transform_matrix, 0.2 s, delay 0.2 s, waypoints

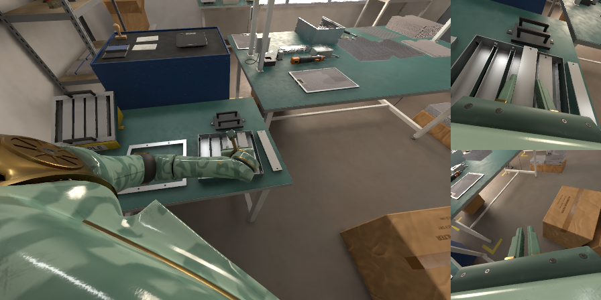R 527 -337 228, 80 -13 -58, -16 -99 0, 9. L 502 251 56, 61 52 -60, 66 -75 2, 37. Base. Head 35 52. Camera 145 43 573, 50 35 -79, 57 -82 0
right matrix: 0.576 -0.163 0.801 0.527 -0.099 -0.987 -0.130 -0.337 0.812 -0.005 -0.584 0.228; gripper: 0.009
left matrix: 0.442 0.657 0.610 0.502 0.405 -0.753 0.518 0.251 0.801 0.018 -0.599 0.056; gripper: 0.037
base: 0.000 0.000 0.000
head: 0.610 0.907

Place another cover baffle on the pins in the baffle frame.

right matrix: 0.575 -0.149 0.805 0.528 -0.092 -0.989 -0.117 -0.336 0.813 -0.007 -0.582 0.228
left matrix: 0.383 0.653 0.653 0.500 0.430 -0.752 0.500 0.251 0.818 0.090 -0.569 0.048; gripper: 0.027
